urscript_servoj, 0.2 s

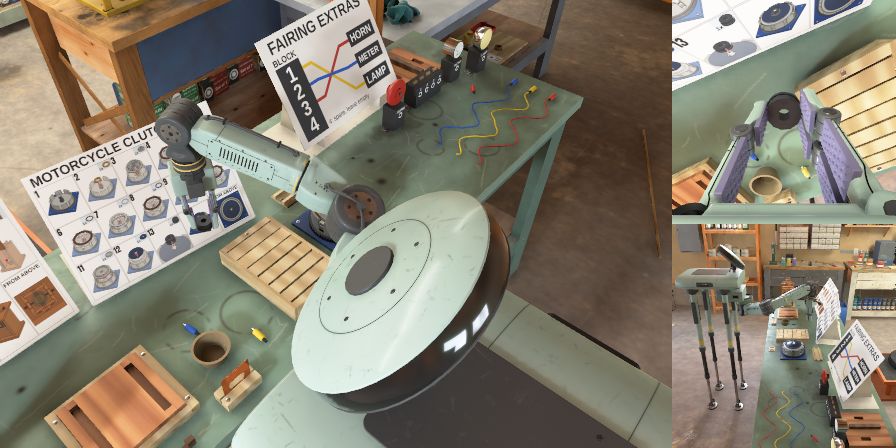R joints 60 109 -74 81 107 -108 -124, 746 -155 964, 0 0 -100, -50 -87 -1, 31. Torso joints 547. Base. Camera -54 291 1837, 47 -51 -72, -74 -67 -1
servoj([1.0443, 1.8967, -1.2944, 1.4091, 1.8661, -1.8776, -2.1615])
rq_move(190)
set_torso([0.547])
set_base([0.000, 0.000, 0.0000])

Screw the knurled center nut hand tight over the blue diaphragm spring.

servoj([1.1593, 1.8863, -1.2719, 1.4069, 1.8500, -1.9041, -2.2761])
rq_move(211)
